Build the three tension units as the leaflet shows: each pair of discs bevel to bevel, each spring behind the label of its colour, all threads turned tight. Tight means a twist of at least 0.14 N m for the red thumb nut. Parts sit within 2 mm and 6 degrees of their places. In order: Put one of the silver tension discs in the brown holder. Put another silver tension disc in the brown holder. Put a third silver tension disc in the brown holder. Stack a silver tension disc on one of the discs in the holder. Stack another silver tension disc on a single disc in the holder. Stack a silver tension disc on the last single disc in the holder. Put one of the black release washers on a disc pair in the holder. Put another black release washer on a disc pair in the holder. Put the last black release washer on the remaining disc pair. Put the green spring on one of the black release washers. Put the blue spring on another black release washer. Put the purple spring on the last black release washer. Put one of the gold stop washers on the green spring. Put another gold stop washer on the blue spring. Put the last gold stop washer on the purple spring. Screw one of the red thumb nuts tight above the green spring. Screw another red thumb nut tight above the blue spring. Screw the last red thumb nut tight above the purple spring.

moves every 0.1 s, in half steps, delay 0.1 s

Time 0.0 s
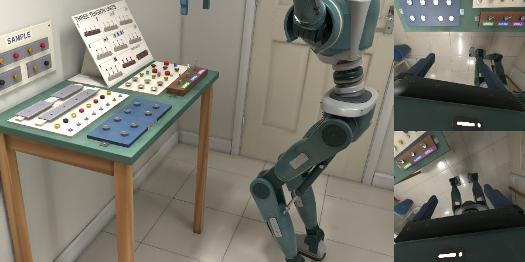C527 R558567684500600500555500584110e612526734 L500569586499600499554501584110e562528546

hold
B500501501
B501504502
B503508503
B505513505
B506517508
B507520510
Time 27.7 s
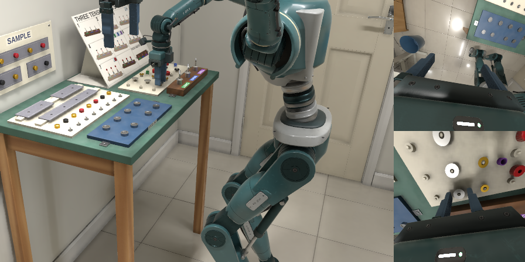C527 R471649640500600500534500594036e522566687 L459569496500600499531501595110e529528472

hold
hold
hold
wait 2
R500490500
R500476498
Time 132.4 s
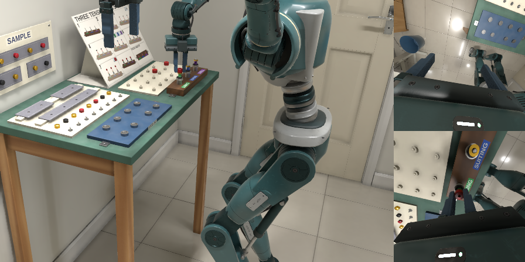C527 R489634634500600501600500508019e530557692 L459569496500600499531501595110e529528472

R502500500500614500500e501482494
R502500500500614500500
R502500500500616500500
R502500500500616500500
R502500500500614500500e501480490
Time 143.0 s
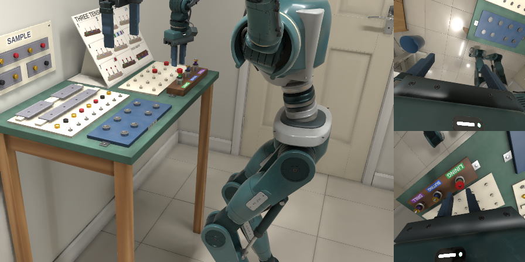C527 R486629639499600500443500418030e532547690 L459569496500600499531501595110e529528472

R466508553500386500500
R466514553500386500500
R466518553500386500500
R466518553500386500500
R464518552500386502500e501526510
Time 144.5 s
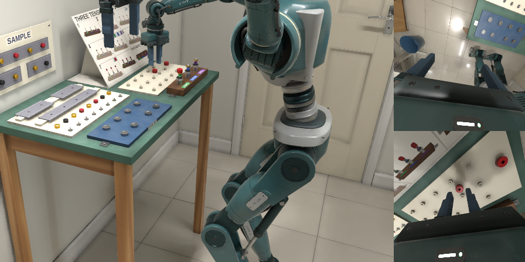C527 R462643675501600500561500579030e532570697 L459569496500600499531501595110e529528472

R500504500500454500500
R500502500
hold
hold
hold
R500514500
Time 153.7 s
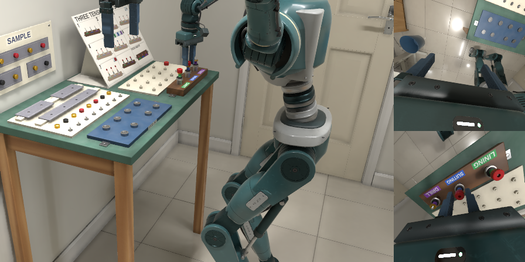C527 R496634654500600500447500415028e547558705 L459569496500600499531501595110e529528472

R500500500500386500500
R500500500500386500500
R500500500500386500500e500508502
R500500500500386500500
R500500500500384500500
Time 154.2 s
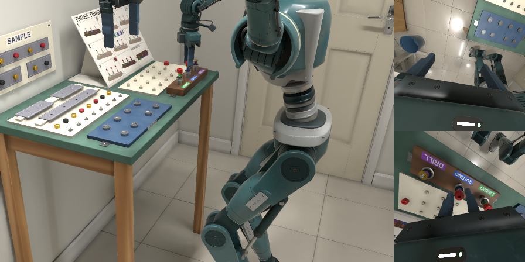C527 R496634654500600500546500411028e547560706 L459569496500600499531501595110e529528472

R500500500500384500500e500502500
R500500500500386500500
R500500500500386500500
R500502500500386500500
R500500500500386500500e496504498
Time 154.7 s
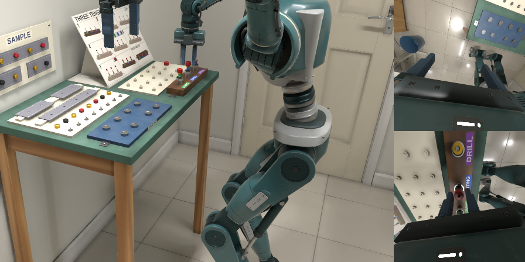C527 R496634654500600501600500495028e547562706 L459569496500600499531501595110e529528472

R500500500500386500500
R500500500500384500500
R500500500500384498500e498504500
R500500500500386500500
R500500500500386500500
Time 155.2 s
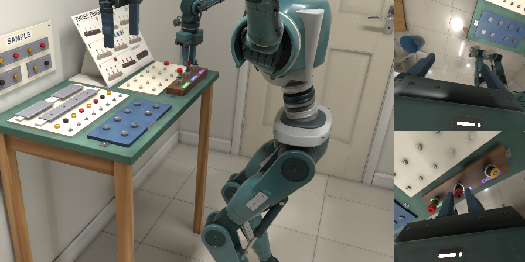C527 R496634654500600500554500584028e547563706 L459569496500600499531501595110e529528472

R500500500500386500500e502502502
R500500500500392500485
R500500500500430500500
R500500500500480500500
R500500500500540500500
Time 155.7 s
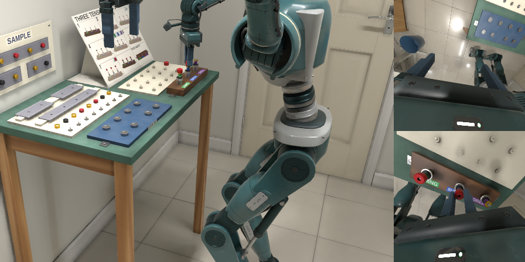C527 R496634654500600500466500594020e547564707 L459569496500600499531501595110e529528472

R500500500500588500500
R500500500500610500500e496492496
R500500500500616500500
R500500500500616500500
R500500500500616500500e500490498
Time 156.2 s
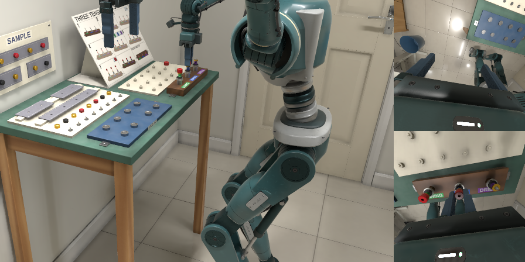C527 R496634654500600501536500593019e547563707 L459569496500600499531501595110e529528472

R500502500500614500500
R500502500500614500500
R500502500500614500500
R500502502500616500500e500492498
R502502502500616500500
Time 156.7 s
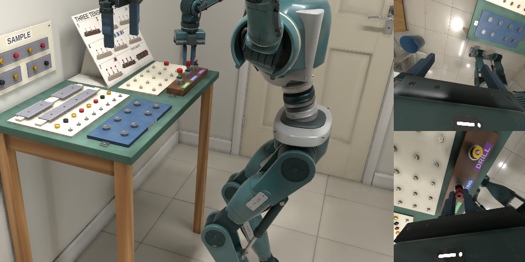C527 R496634654500600500599500516019e547562706 L459569496500600499531501595110e529528472

R502502502500616500500
R502502502500614500500
R502502500500614500500e500488498
R502502500500616500500
R502502500500616500500
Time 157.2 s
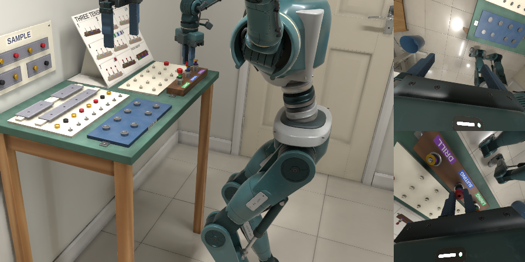C527 R496634654500600500563500423019e547560706 L459569496500600499531501595110e529528472

R502502500500614500500
R504502500500614500500e498492496
R504502500500614500500
R504502500500616498500
R502502498500616498500e496490496
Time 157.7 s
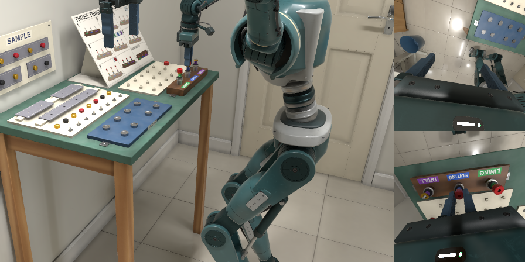C527 R496634654499600500465500406019e547558705 L459569496500600499531501595110e529528472

R502502498500614498500
R502502498500614500500
R502502498500616500500e498488496
R502502498500614500500
R502502498500606500500
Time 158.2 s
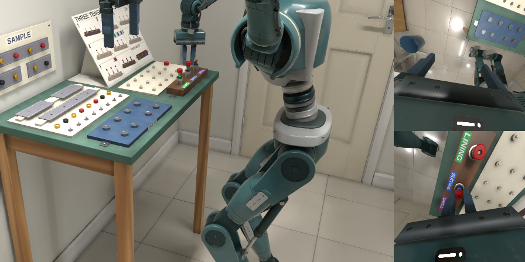C527 R496634654500600501401500484019e547556704 L459569496500600499531501595110e529528472

R502502498498568500500
R500502498498528500500
hold
hold
R500502498500492500510
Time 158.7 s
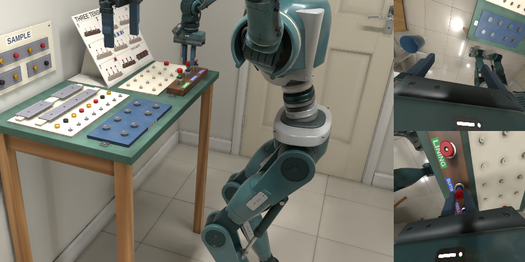C527 R496634654500600501406500535019e546555704 L459569496500600499531501595110e529528472

R500502498500480500509
R500500500500444500500e502498500
R500500500500408500500
R500500500500390500500
R500500500500386500500
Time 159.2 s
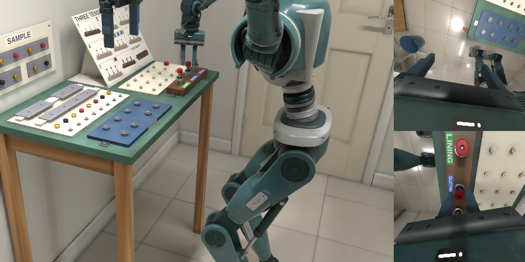C527 R496634654500600501400500498028e546555704 L459569496500600499531501595110e529528472

R500500500500386500500e500508502
R500500500500386498500
R500500500500386498500
R500500500500386500500e502506502
R500500500500384500500
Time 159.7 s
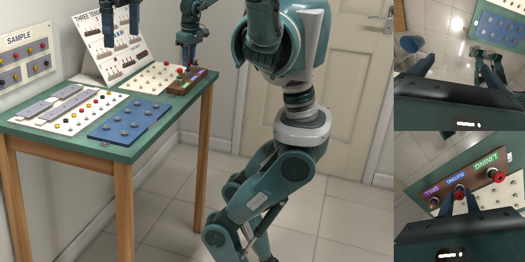C527 R496634654500600501451501413028e546558705 L459569496500600499531501595110e529528472

R500500500500384500500
R500500500498386500500e504506504
R500500500498386500500
R500500500500386500500
R500500500500386500500
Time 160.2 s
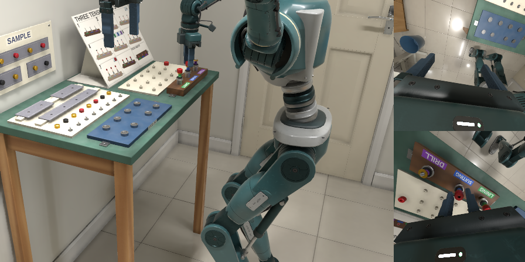C527 R496634654500600500551500414028e547560706 L459569496500600499531501595110e529528472

R500500500500386500500e502502502
R500500502500386500500
R500500500500384500500
R500500500500384500500e502504502
R500500500500386500500
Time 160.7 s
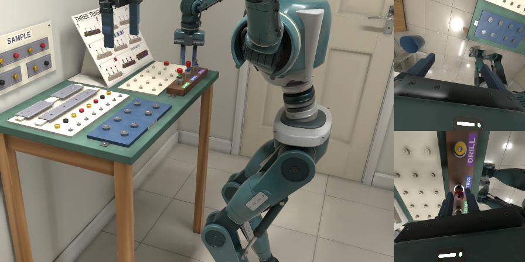C527 R496634654500600501599500511028e547562706 L459569496500600499531501595110e529528472

R500500500500386500500
R500500500500386500500
R500500500500386500500e500502500
R500500500500384500500
R500500500500384500500
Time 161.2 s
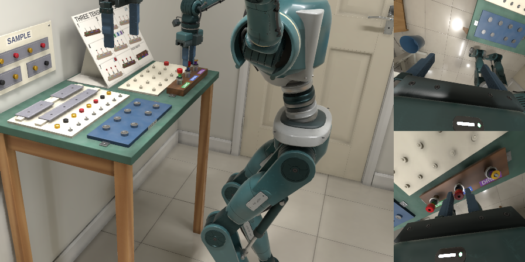C527 R496634654500600500550500586028e547563707 L459569496500600499531501595110e529528472

R500500500500386500500e496504498
R500500500500394498485
R500500500500430500500
R500500500500478500500
R500500500500540500500
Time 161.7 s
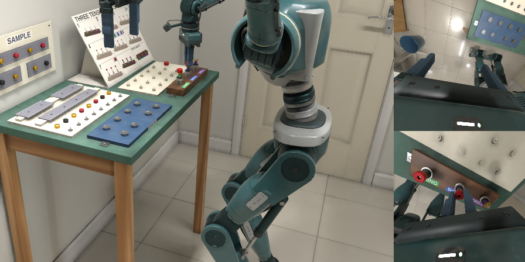C527 R496634654500600500462500592020e547564707 L459569496500600499531501595110e529528472

R500500500500588500500e498494498
R500500500500612500494
R500500500500616500500
R500500500500614500500e500490498
R500500500500614500500
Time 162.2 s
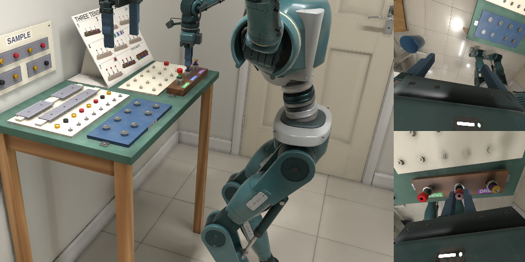C527 R496634654500600500532500595019e547564707 L459569496500600499531501595110e529528472

R500500500500616500500
R500500500500616500500
R500500502500614500500e500492498
R500500502500614500500
R502502502500616500500
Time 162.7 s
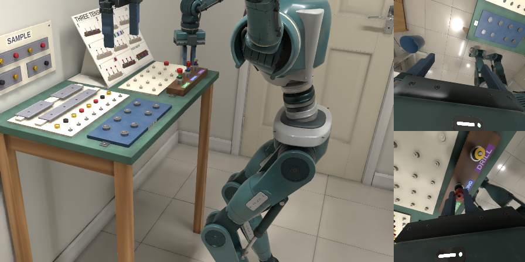C527 R496634654500600500598500521019e547562706 L459569496500600499531501595110e529528472

R502502502500616500500
R502502502500614500500e498490496
R502502500500614500500
R502502500500616498500
R502502500500616498500
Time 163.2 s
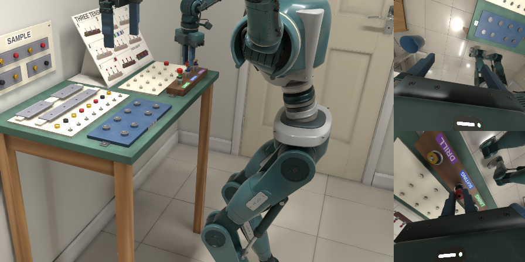C527 R496634654500600500567501426019e547560706 L459569496500600499531501595110e529528472

R502502500500614500500e500490498
R502502500500614500500
R502502500500616500500
R502502500500616500500e498490496
R502502500500614500500
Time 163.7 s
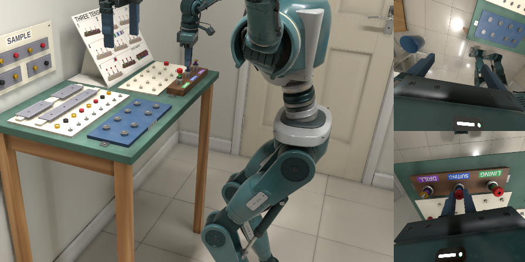C527 R496634654500600501469500405019e547559705 L459569496500600499531501595110e529528472

R502502500500614500500
R502502498498614500500
R502502498498616500500e500488496
R502502498500616500500
R502502498500608500500
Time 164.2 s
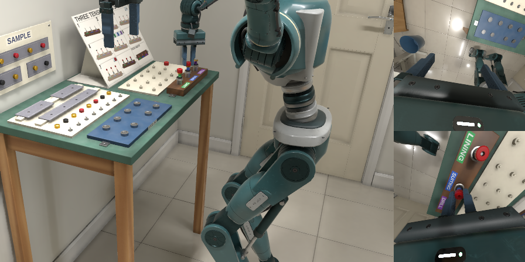C527 R496634654500600500402500479019e547556704 L459569496500600499531501595110e529528472

R502502498500568500500
R500502498500526500500
hold
hold
R500502498500494500510
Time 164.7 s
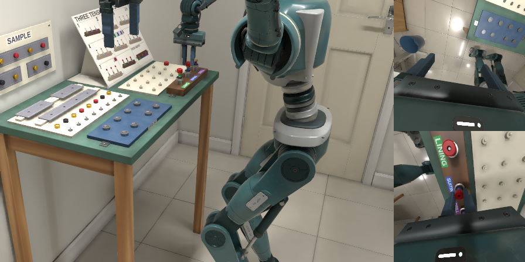C527 R496634654500600501405500530019e546555704 L459569496500600499531501595110e529528472

R500502498500482500509
R500502498500444500500
R500500500500406500500e500506502
R500498502500388500500
R500498500500386500500
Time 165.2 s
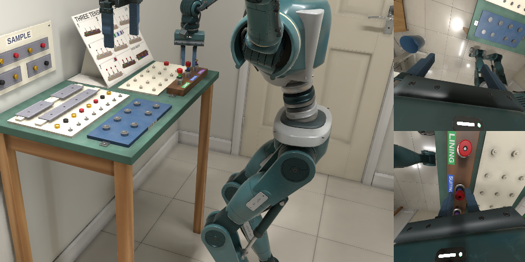C527 R496635654500600501400500493028e546556704 L459569496500600499531501595110e529528472

R500500500498386500500e504506504
R500502500498386500500
R498500500500386500500
R500500500500386500500
R500500500500386500500e502504502
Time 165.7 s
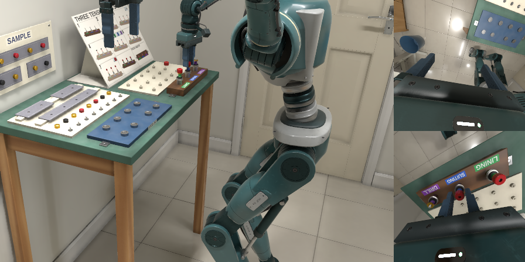C527 R496635654500600500465501406028e546559705 L459569496500600499531501595110e529528472

R500500500500384500500
R500498500500384500500
R500500500500386500500e500508502
R500502500500386500500
R500500500498386500500e502504502
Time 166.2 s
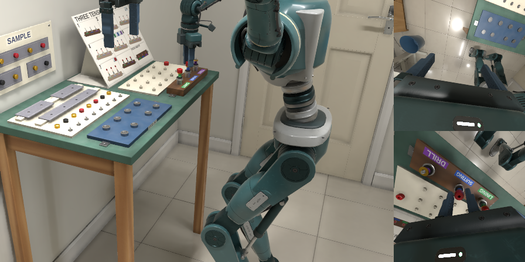C527 R496635654500600501563501423028e547561706 L459569496500600499531501595110e529528472

R500500500498386500500
R500500500500386500500
R500500500500384500500e500502500
R500500500500384500500
R500500500500386500500
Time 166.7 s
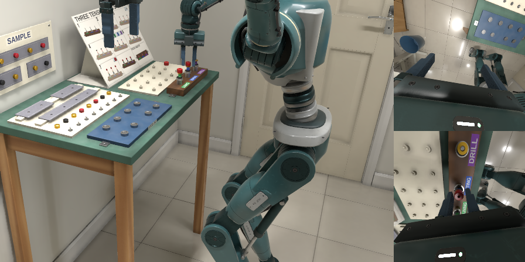C527 R496635654500600500600500506028e547562706 L459569496500600499531501595110e529528472

R500500500500386500500
R500500500500386500500e498506500
R500500500500386500500
R500500500500384500500e500502500
R500500500500384500500
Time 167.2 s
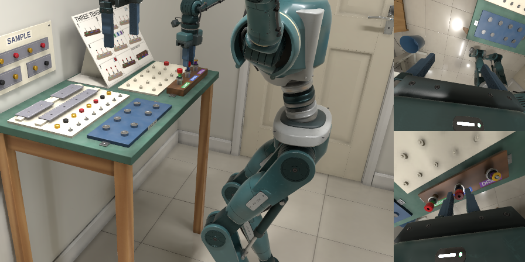C527 R496635654500600501546500589028e547564707 L459569496500600499531501595110e529528472

R500500500500386500500
R500500500500394500485e500502500
R500500500500430500500
R500500500500480500500
R500500500500540500500
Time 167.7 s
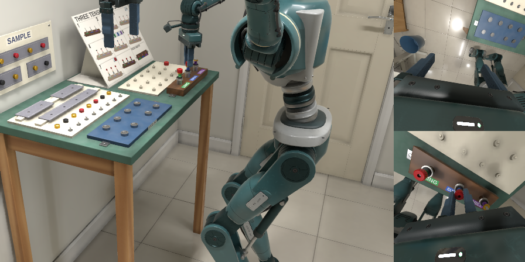C527 R496635654500600500457499590020e547564707 L459569496500600499531501595110e529528472

R500500500500588500500
R500500500500610500500e498492498
R500500500500616500500
R500500500500616500500
R500500500500614500500
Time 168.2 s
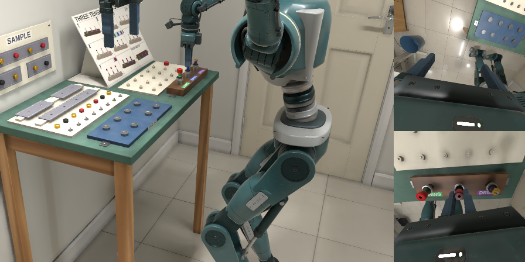C527 R496635654500600501527500596019e547563706 L459569496500600499531501595110e529528472

R500500500500614500500e500490498
R500500500500616500500
R500500500500616500500
R500500500500614500500
R502500500500614500500e500492498
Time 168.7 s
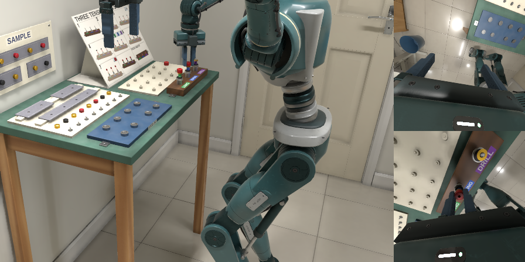C527 R496635654500600500597500525019e547562706 L459569496500600499531501595110e529528472

R502500500500614500500
R502500500500616500500
R502500500500616500500e500492498
R502500500500614500500
R502500500500614500500
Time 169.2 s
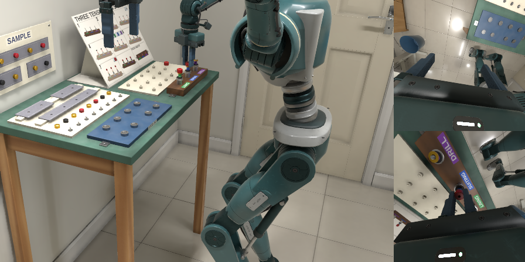C527 R496635654500600500570500429019e547561706 L459569496500600499531501595110e529528472

R502500500500616500500e500490498
R502500500500616500500
R502500500500614500500
R502500500500614500500e498492496
R502500500500614500500
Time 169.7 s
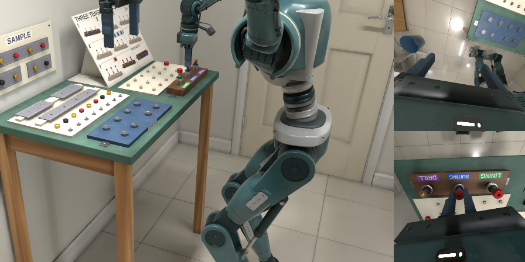C527 R496635654500600500474500403019e547559705 L459569496500600499531501595110e529528472

R502500500500616500500
R502500500500616500500e498490496
R502500500500614500500
R502500498500614500500
R502500498500608500500e498490496
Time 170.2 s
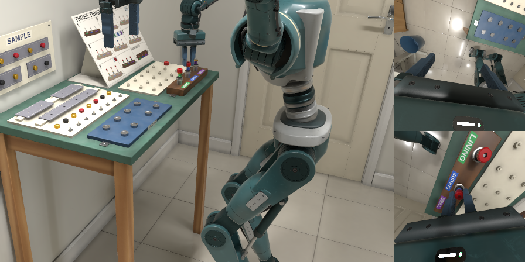C527 R496635654500600501404500473019e547557704 L459569496500600499531501595110e529528472

R502500498500568500500
R500500500500526500500
hold
hold
R500500500500494500510
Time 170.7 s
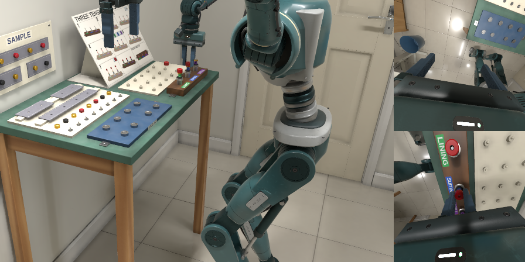C527 R496635654500600501403500525019e546555704 L459569496500600499531501595110e529528472

R500500500500482500509
R500500500500448500500
R500500500500412500500
R500500500500392500500e502504502
R500500500500388500500
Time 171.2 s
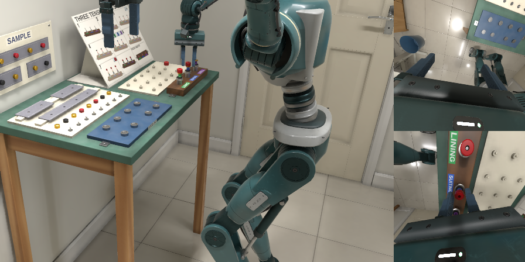C527 R496635654500600501401500489028e546557704 L459569496500600499531501595110e529528472

R500500498500388500500
R500500500500388500500
R500500500500388500500e500506502
R500500500500388500500
R500502500500388500500
